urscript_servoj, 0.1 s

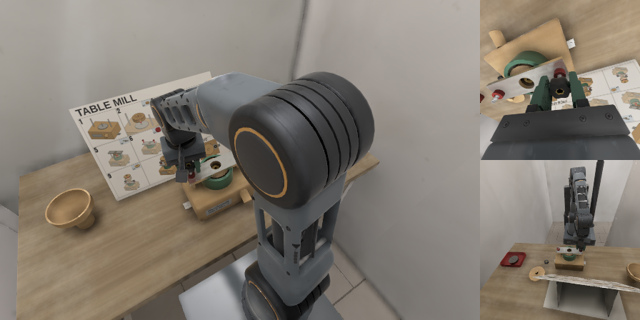R joints -8 3 120 0 57 -161, 412 47 174, 0 0 -100, 19 98 0, 31. Torso joints 488. Base. Camera 7 127 662, 56 -33 -76, -51 -86 0
servoj([-0.1359, 0.0492, 2.0897, -0.0050, 0.9993, -2.8091])
rq_move(170)
set_torso([0.488])
set_base([0.000, 0.000, 0.0000])

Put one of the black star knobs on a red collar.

servoj([-0.1358, 0.0528, 2.0951, -0.0048, 0.9904, -2.8088])
rq_move(252)
set_base([0.000, 0.000, 0.0001])
